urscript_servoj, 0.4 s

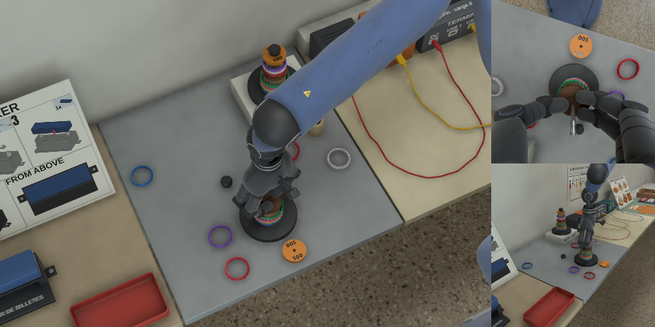R joints 117 16 -112 116 -67 17 98, 632 44 87, 1 -1 -100, 0 100 -1, 11, tips 0 -19 159, 15 13 160, -15 17 160. Torso joints 600. Base. Camera 46 493 1584, 40 -27 -88, -61 -79 -3
servoj([2.0434, 0.2720, -1.9467, 2.0164, -1.1777, 0.2918, 1.7141])
rq_move(236)
set_thumb([0.000, -0.019, 0.159])
set_index([0.015, 0.013, 0.160])
set_middle([-0.015, 0.017, 0.160])
set_torso([0.600])
set_base([0.000, 0.000, 0.0000])

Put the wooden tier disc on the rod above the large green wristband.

servoj([2.0414, 0.2743, -1.9468, 2.0187, -1.1762, 0.2886, 1.7147])
rq_move(227)
set_thumb([0.000, -0.022, 0.159])
set_index([0.015, 0.017, 0.160])
set_middle([-0.015, 0.020, 0.160])
